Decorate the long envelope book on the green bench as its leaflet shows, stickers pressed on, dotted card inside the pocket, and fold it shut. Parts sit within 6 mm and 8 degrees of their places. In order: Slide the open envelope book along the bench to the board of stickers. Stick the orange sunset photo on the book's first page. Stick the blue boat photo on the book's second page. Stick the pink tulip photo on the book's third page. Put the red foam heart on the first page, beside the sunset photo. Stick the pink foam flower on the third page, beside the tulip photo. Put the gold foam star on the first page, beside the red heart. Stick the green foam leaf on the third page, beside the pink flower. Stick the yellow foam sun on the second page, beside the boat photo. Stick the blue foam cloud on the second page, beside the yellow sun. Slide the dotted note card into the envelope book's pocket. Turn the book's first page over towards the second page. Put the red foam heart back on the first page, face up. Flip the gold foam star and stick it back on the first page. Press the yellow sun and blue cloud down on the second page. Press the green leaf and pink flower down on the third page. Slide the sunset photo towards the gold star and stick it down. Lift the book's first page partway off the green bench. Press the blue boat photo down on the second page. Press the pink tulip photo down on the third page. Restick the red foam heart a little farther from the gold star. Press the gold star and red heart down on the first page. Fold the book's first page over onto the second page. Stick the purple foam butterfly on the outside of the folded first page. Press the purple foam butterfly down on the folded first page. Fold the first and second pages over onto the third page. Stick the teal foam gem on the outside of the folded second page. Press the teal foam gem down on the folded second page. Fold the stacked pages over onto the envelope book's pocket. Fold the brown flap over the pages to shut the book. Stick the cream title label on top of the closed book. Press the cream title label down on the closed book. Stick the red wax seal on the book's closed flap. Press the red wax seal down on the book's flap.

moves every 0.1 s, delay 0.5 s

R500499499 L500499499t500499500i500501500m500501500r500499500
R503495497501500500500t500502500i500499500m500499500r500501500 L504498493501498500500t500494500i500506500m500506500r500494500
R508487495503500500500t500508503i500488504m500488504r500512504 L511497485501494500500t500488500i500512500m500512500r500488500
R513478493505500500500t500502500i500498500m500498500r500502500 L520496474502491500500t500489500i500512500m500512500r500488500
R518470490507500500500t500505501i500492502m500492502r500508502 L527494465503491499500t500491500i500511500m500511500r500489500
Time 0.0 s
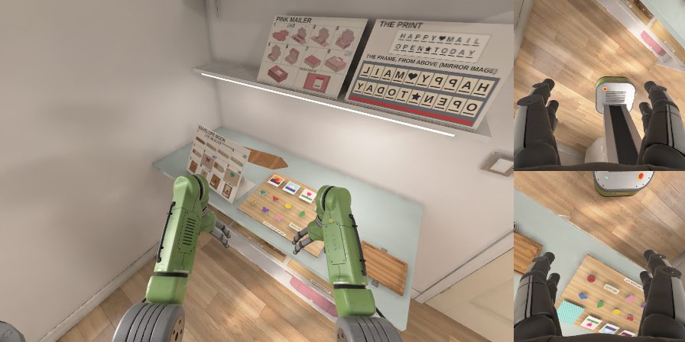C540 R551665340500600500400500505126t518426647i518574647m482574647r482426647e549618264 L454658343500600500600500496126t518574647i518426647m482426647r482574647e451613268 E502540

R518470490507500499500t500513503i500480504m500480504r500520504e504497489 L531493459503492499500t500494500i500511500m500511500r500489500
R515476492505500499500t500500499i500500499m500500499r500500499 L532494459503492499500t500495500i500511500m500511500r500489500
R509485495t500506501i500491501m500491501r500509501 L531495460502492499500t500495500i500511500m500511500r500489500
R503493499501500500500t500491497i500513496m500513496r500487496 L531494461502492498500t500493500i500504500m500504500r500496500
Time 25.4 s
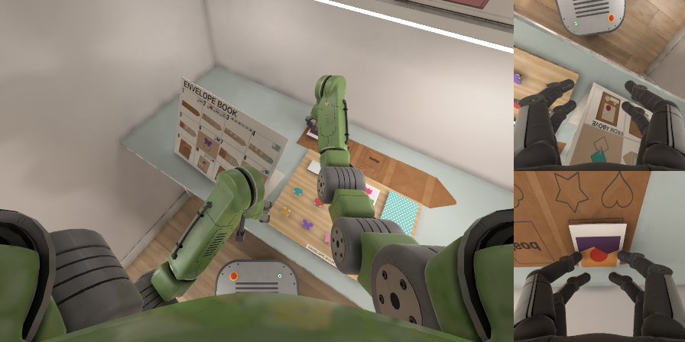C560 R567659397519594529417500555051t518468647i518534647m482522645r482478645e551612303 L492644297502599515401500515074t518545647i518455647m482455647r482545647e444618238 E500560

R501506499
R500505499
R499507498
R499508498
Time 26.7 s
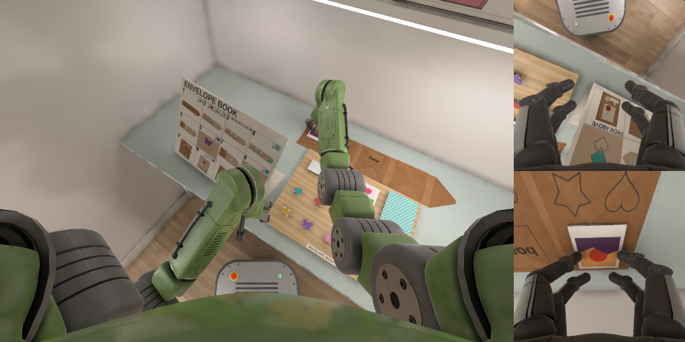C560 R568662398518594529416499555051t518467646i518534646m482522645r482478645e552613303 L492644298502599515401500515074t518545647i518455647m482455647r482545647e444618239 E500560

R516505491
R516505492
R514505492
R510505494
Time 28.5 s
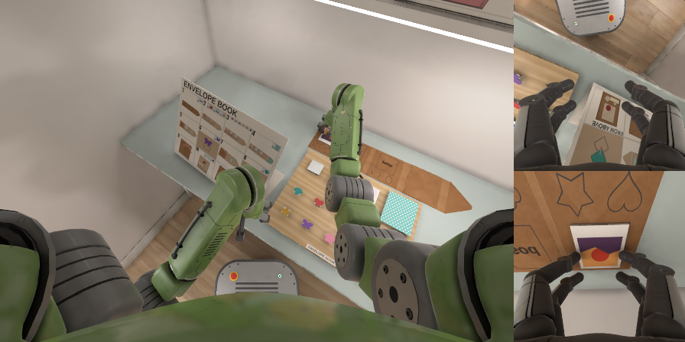C560 R580661392518594529416500555057t518464646i518537646m482535646r482465646e556616298 L492644297502599515401500515074t518545647i518455647m482455647r482545647e444618238 E500560

R499494499
hold
hold
B500499499
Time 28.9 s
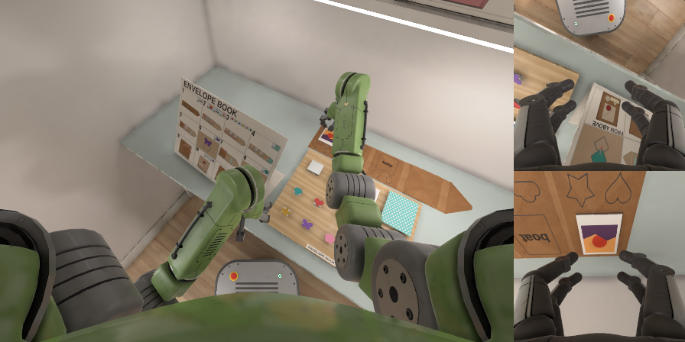C560 R580649392519594529416500555059t518462646i518537646m482536646r482464646e557612301 L492644297502599515401500515074t518545647i518455647m482455647r482545647e444618238 E500560

B499495492
B497488478
B495479461
B493471447
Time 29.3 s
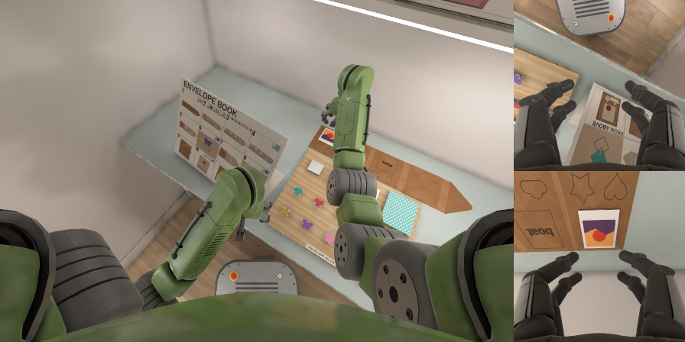C560 R579647392519594529416500555059t518463646i518537646m482536646r482464646e556611301 L492644297502599515401500515074t518545647i518455647m482455647r482545647e444618238 E500560

B491465438
B490461431
B489460428
B489461430
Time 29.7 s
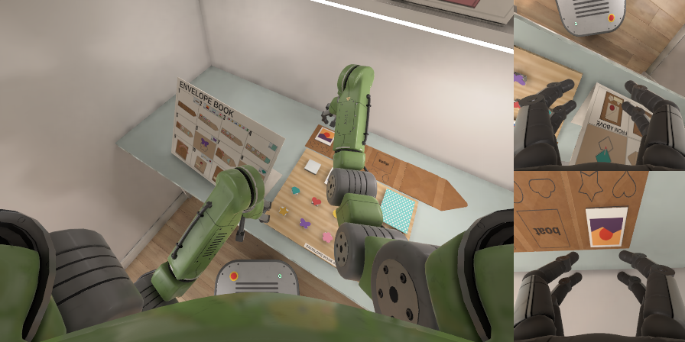C560 R580647391519594529416501555058t518463646i518537646m482536646r482464646e558611300 L493644297503599515401501515074t518545647i518455647m482455647r482545647e445618238 E500560

B490465436
B492470445
B494477458
B497485473
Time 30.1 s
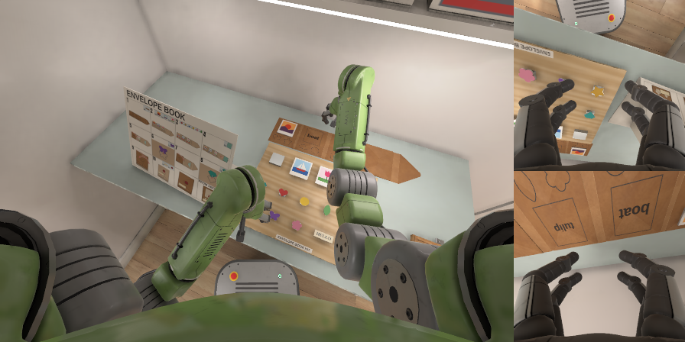C560 R579647391519594529416500555058t518463646i518537646m482536646r482464646e560611298 L492644297502599515401500515074t518545647i518455647m482455647r482545647e446618238 E500560

R497499500
hold
hold
hold
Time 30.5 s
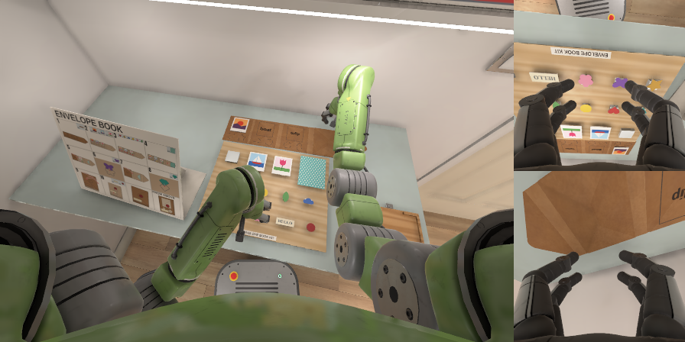C560 R579647392518594529416499555058t518463646i518537646m482536646r482464646e555611301 L491644297502599515401500515074t518545647i518455647m482455647r482545647e442618238 E500560

hold
hold
hold
hold
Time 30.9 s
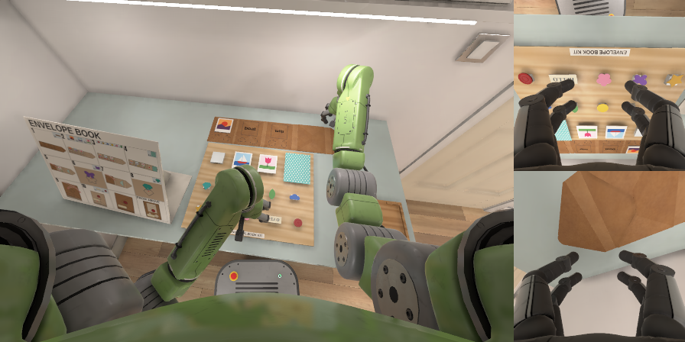C560 R579647392518594529416500555058t518463646i518537646m482536646r482464646e555611301 L491644297502599515401500515074t518545647i518455647m482455647r482545647e443618238 E500560

hold
L497501513501500500500
L497503528503500500500e511503511
L496504541504500499500e514501515
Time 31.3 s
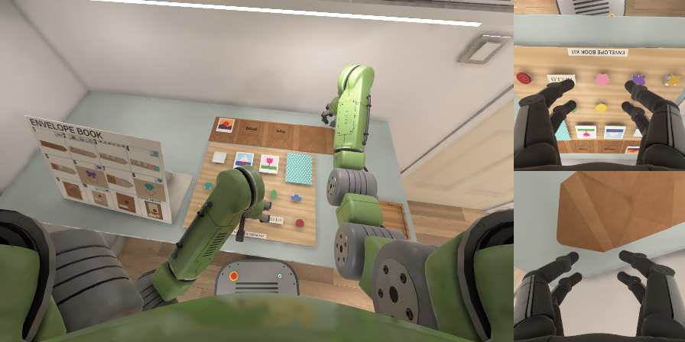C560 R580647392519594529416500555058t518463646i518537646m482536646r482464646e556611301 L492644297502599515401500515074t518545647i518455647m482455647r482545647e444618238 E500560

L495504550505499499500e516502520
L495505555506499499500
L494505556507500499500
L494504556507500499500
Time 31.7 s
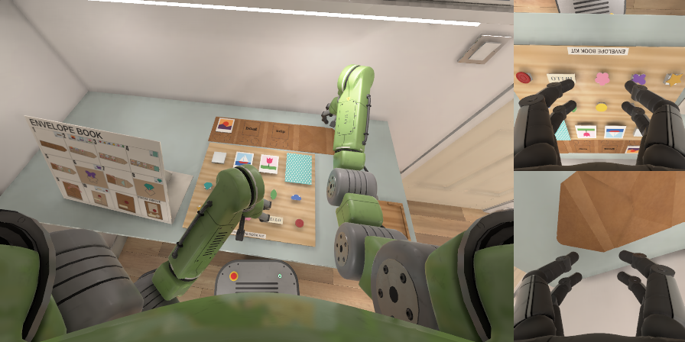C560 R580647392519594529416500555058t518463646i518537646m482536646r482464646e557611301 L492645299502599515401500515074t518545647i518455647m482455647r482545647e445618239 E500560

L494505555507499499500
L494505555507499499500
L494505554507500499500
L495509544506500499500
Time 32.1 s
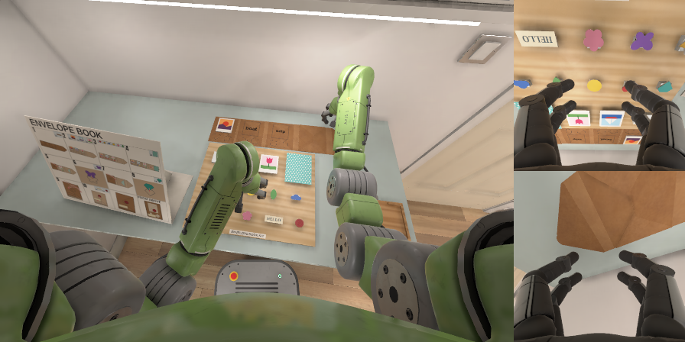C560 R579647392519594529416500555058t518463646i518537646m482536646r482464646e556611301 L490647323503598521401500514074t518545647i518455647m482455647r482545647e453620251 E500560

L496514531505500499500
L498516516
L499514504
L499509499
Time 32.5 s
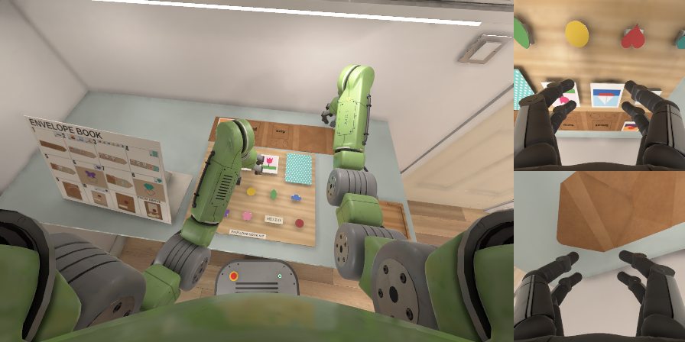C560 R579647391519594529416500555058t518463646i518537646m482536646r482464646e556611301 L488649344504596528401500514074t518545647i518455647m482455647r482545647e457622262 E500560

hold
hold
hold
Rt500495500i500506500m500506500r500494500 L500500498t500495500i500505500m500505500r500495500
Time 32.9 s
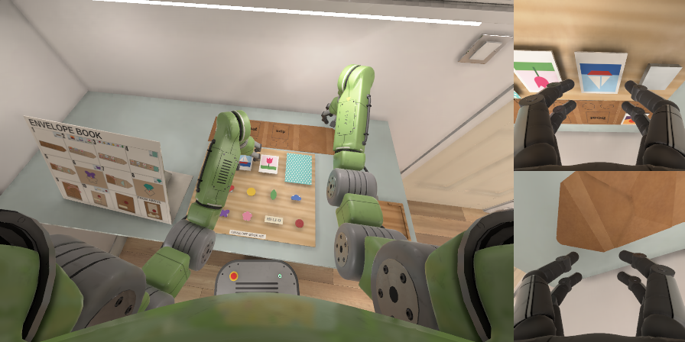C560 R579647391519594529416500555058t518463646i518537646m482536646r482464646e556611300 L486655358505594533401500514074t518545647i518455647m482455647r482545647e458624269 E500560

Rt500492500i500508500m500509500r500491500 L500501498501499500500t500490500i500511500m500511500r500489500
Lt500489500i500512500m500512500r500488500
Lt500500499i500512500m500512500r500488500
Lt500498499i500503499m500501499r500499499
Lt500491498i500510498m500507498r500493498
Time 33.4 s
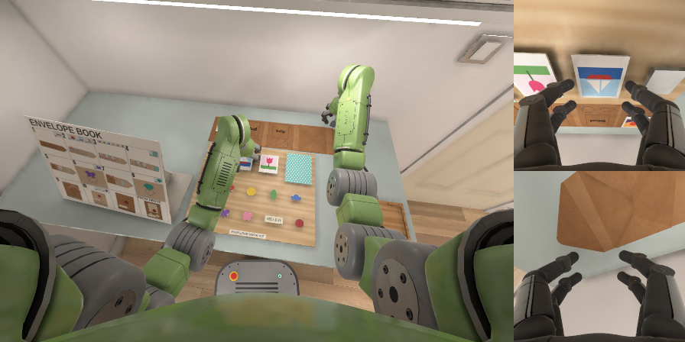C560 R579647391519594529416500555059t518463646i518537646m482536646r482463646e556611300 L486657358505594534401500514073t518545647i518455647m482455647r482545647e458625268 E500560

Lt500489499i500511498m500507498r500493498
Lm500508499r500492499
Lt500493500i500511499m500506500r500494500
Lt500493499
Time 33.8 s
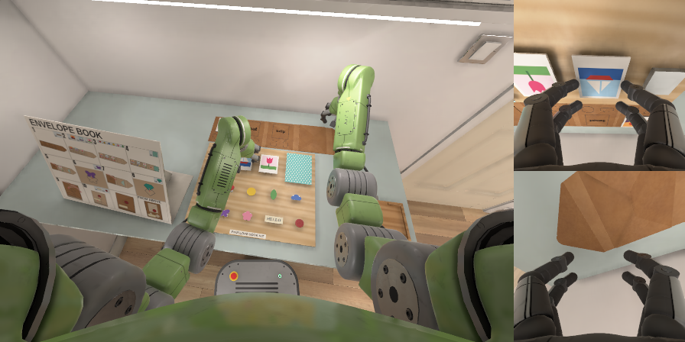C560 R580647391519594529416500555074t518455646i518544646m482545646r482455646e556611301 L486657358505594535401500513059t518539647i518464647m482468647r482532647e458625268 E500560

Lr500498500
hold
L499501499
hold
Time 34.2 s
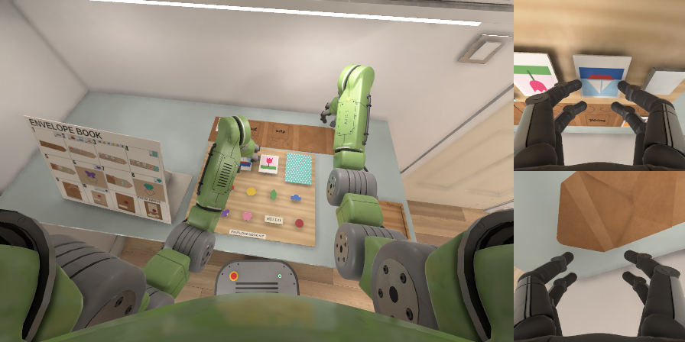C560 R579647391519594529416500555074t518455646i518544646m482545646r482455646e556611301 L486657358505594535401500513051t518534646i518466646m482474645r482526645e458625268 E500560

L499500499
R498499498 L499499499
R489499493500498500500 L499498499
R478500487500496500500 L499495500
R466501480500494500500 L500486503500500500500
R457501476500492500500 L501480510
R454502475500491500500 L504484529
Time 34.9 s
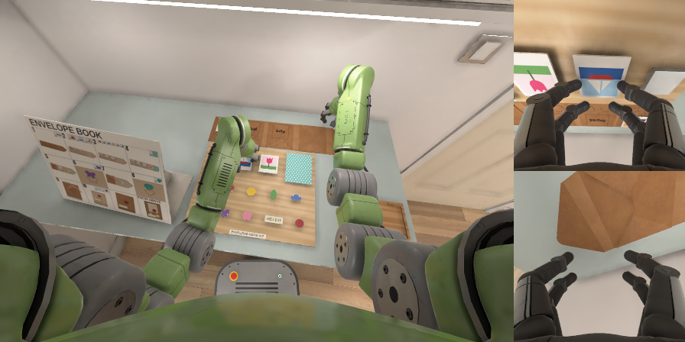C560 R579647391519594529416500555074t518455646i518544646m482545646r482455646e556611301 L486657358505594535401500513051t518533646i518466647m482477645r482523645e458625268 E500560

R453503475500491500500 L507493547
R453504475499492500500 L509498556
R454504475499492500500 L509499556
R453502474499491500500 L509498555
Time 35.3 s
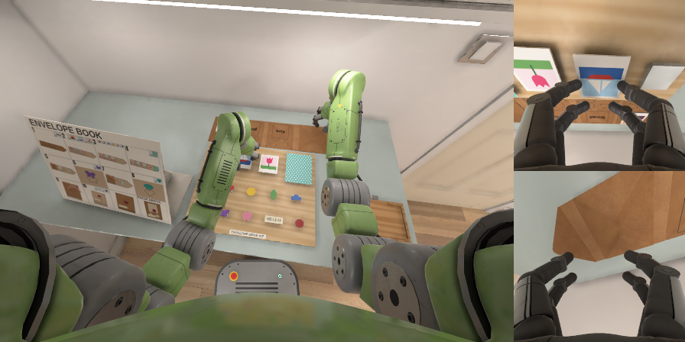C560 R569647385517594530413500549074t518455646i518544646m482545646r482455646e553615296 L486653359504594535401500513051t518533646i518466647m482477645r482523645e459624269 E500560

R453501473499491500500 L508498554
R453502473499491501500 L508502548
R453503474500491501500 L507507539
R454503475500491500500 L504514523
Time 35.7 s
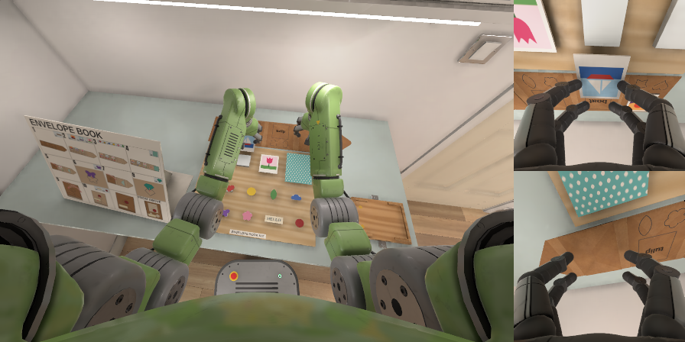C560 R547649374513594533407500536074t518455646i518544646m482545646r482455646e544622283 L490651382504594533401500513051t518533646i518467647m482477645r482523645e464615290 E500560

R456503475499492500500 L501518510
R465507480499494500500 L500514502
R477513487500496501500
R489516493500498501500 L500500499501501500500
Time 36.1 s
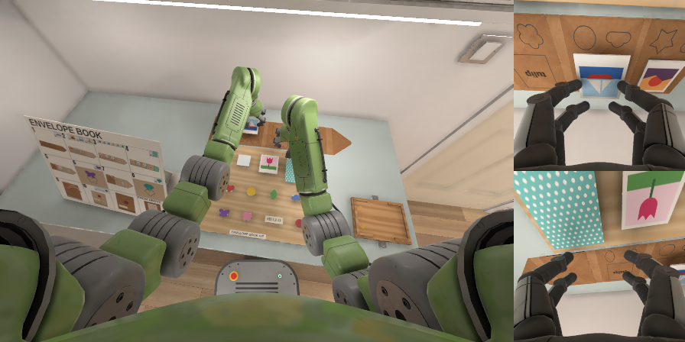C560 R529649364509594534403500525074t518455646i518544646m482545646r482455646e541624276 L493652401504594533401500513051t518533646i518467647m482477645r482523645e468605305 E500560

R497515497
R500508499
R500502500
hold
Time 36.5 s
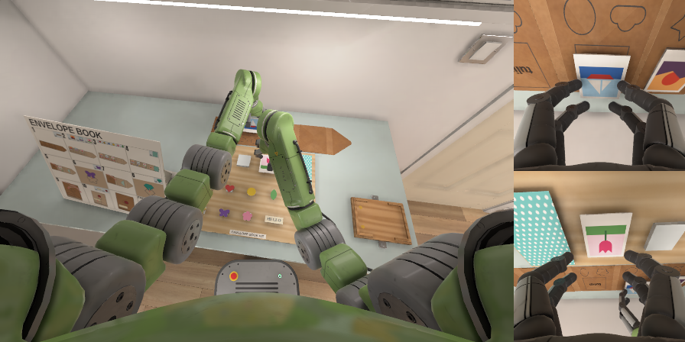C560 R512653355505594534401500515074t518455646i518544646m482545646r482455646e537627269 L494658406504594534401500513051t518533646i518467647m482477645r482523645e469601310 E500560

hold
L499503496500499500500
L499506494
L500507495
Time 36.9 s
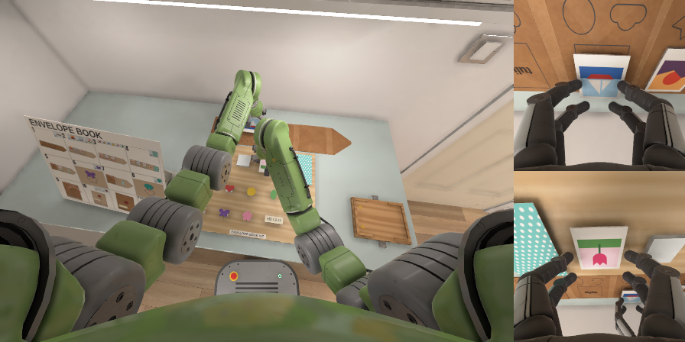C560 R511657354505594534401500514074t518455646i518544646m482545646r482455646e537628268 L494658406504594534401500514051t518533646i518467647m482477645r482523645e469601310 E500560

L500506497
L500506498
L500506499
R500500499
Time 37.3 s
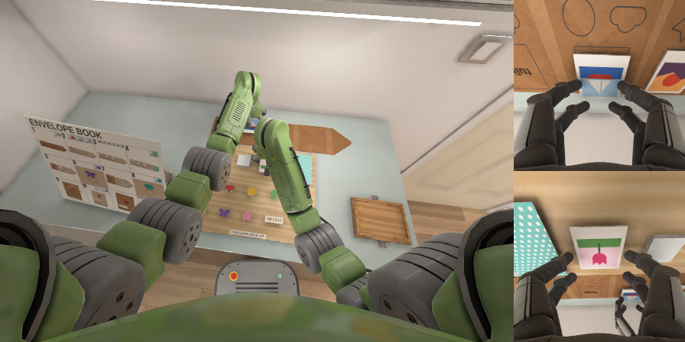C560 R511657355505594534401500514074t518455646i518544646m482545646r482455646e537628268 L494659405504594534401500513050t518533646i518467647m482477645r482523645e469602309 E500560

L499505499
R500500500
hold
Lt500493499i500510498
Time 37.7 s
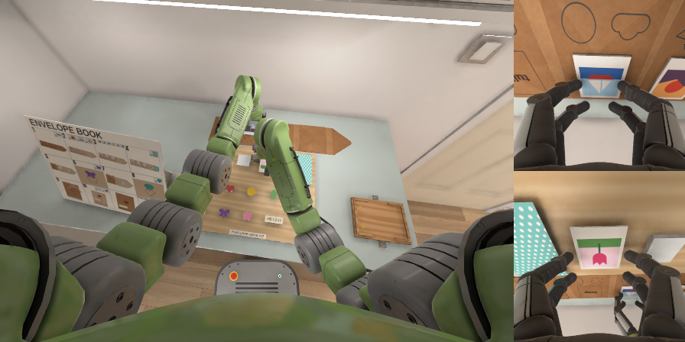C560 R511657355505594534401500514074t518455646i518544646m482545646r482455646e537628268 L494661404504594535401500513051t518534646i518467647m482477645r482523645e469603309 E500560

L499503499t500496499i500507499m500496500r500503500
L499502499t501500500i500501500m500490501r500509501
L499500499t500503500i500497500m500487501r500513501
L499496498t500503500i500496500m500489501r500511501
L499488498t500504501i500495501r500507501
L498479497t500502500i500497500
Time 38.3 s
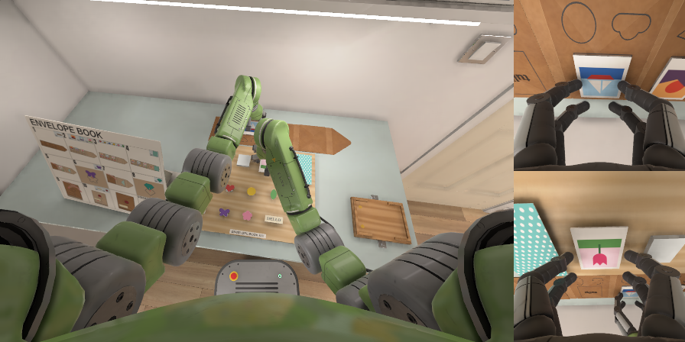C560 R511657355505594534401500514074t518455646i518544646m482545646r482455646e537628269 L494661405504594534401500513051t518534646i518467646m482477645r482523645e469603309 E500560

L492473488500500500500i500499500
L483474477498500500500
L474482466497500500500t500499500
L469491460496500501500
